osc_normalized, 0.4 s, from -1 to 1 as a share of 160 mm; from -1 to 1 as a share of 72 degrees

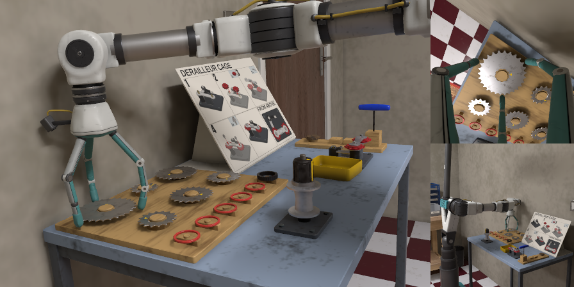R 703 44 29, 0 0 -100, 5 -100 0, 121, tips 0 -67 200, 58 33 199, -58 34 200. Camera 110 588 322, 51 -83 -23, -86 -51 -7

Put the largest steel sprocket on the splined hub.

[0.000, 0.000, 0.000, 0.000, 0.000, 0.000, -0.13, 0.000, 0.079, 0.001, -0.088, -0.048, -0.001, 0.081, -0.047, 0.000]
